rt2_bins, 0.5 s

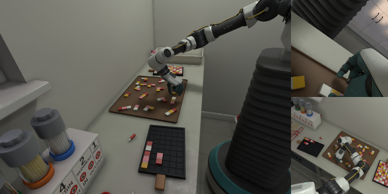R 293 -487 52, 0 2 -100, -28 96 2, 20, tips 15 22 124, 15 71 125, 6 43 74, -10 40 66, -22 39 59. Base. Camera 985 -114 526, -64 -56 -53, -62 78 -7

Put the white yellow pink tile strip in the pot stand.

0 129 128 127 128 129 128 202 128 128 128 128 128 128 128 128 128 128 128 128 128 128 128 129 128 128
